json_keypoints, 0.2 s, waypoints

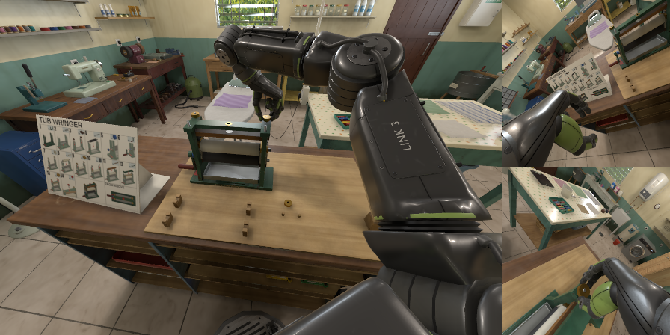R 566 -286 279, 0 0 -100, -16 -99 0, 19, tips 14 30 124, 24 64 125, 6 64 125, -10 43 56, -22 42 51. L 352 331 340, 0 0 -100, -97 26 0, 40, tips 14 -20 124, 24 -74 126, 7 -75 125, -10 -40 66, -22 -40 59. Base. Head -23 42. Camera 99 -32 528, 68 -29 -67, -39 -92 0
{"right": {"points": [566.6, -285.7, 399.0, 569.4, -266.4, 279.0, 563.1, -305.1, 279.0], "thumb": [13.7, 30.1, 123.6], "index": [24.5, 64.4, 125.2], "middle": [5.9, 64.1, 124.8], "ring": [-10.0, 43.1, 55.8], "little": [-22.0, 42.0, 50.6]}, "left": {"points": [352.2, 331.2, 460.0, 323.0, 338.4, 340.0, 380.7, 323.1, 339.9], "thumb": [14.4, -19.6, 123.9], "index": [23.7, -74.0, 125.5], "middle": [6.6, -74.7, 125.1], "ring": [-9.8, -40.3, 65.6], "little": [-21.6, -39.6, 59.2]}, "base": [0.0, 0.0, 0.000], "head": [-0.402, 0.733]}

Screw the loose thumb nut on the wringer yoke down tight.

{"right": {"points": [567.8, -284.5, 398.8, 570.6, -260.5, 278.9, 563.4, -308.0, 278.8], "thumb": [13.4, 26.2, 123.7], "index": [24.4, 68.0, 125.3], "middle": [5.8, 69.2, 124.9], "ring": [-10.3, 42.5, 56.0], "little": [-21.4, 41.6, 51.0]}, "left": {"points": [351.9, 331.3, 460.0, 322.6, 338.7, 340.0, 380.4, 323.3, 339.9], "thumb": [14.5, -19.4, 123.9], "index": [23.7, -73.7, 125.5], "ring": [-9.8, -40.2, 65.4], "little": [-21.3, -39.5, 58.6]}, "head": [-0.399, 0.733]}
